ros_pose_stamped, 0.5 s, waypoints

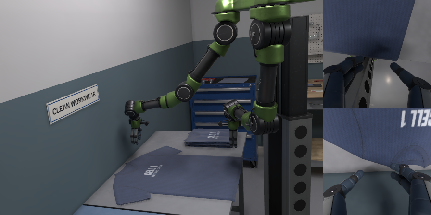R 569 -535 132, 4 -3 -100, 44 90 0, 60, tips 0 -39 146, 12 38 147, -12 38 147. L 50 -247 132, 0 0 -100, -44 -90 0, 60, tips 0 39 146, 12 -38 147, -12 -38 147. Base. Camera 707 1365 805, -16 -96 -25, -98 18 -9
right_pose: {position: {x: 0.5689, y: -0.5346, z: 0.1321}, orientation: {x: 0.224, y: 0.974, z: -0.008, w: 0.025}}
right_gripper: {position: 0.0595}
right_thumb: {thumb_x: 0.0000, thumb_y: -0.0389, thumb_z: 0.1457}
right_index: {index_x: 0.0115, index_y: 0.0377, index_z: 0.1466}
right_middle: {middle_x: -0.0115, middle_y: 0.0377, middle_z: 0.1466}
left_pose: {position: {x: 0.0505, y: -0.2474, z: 0.1316}, orientation: {x: -0.974, y: 0.226, z: -0.002, w: 0.001}}
left_gripper: {position: 0.0597}
left_thumb: {thumb_x: 0.0000, thumb_y: 0.0388, thumb_z: 0.1457}
left_index: {index_x: 0.0115, index_y: -0.0380, index_z: 0.1468}
left_middle: {middle_x: -0.0115, middle_y: -0.0380, middle_z: 0.1468}
base: {forward: 0.0000, left: 0.0000, turn_left: 0.000}

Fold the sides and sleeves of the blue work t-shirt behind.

right_pose: {position: {x: 0.5694, y: -0.5341, z: 0.0468}, orientation: {x: 0.229, y: 0.973, z: -0.008, w: 0.020}}
right_gripper: {position: 0.0599}
right_thumb: {thumb_x: 0.0000, thumb_y: -0.0396, thumb_z: 0.1449}
right_index: {index_x: 0.0115, index_y: 0.0377, index_z: 0.1464}
right_middle: {middle_x: -0.0115, middle_y: 0.0377, middle_z: 0.1464}
left_pose: {position: {x: 0.0507, y: -0.2471, z: 0.0463}, orientation: {x: -0.974, y: 0.226, z: -0.002, w: 0.001}}
left_gripper: {position: 0.0601}
left_thumb: {thumb_x: 0.0000, thumb_y: 0.0391, thumb_z: 0.1457}
left_index: {index_x: 0.0115, index_y: -0.0384, index_z: 0.1469}
left_middle: {middle_x: -0.0115, middle_y: -0.0384, middle_z: 0.1469}
base: {forward: -0.0001, left: 0.0000, turn_left: 0.000}
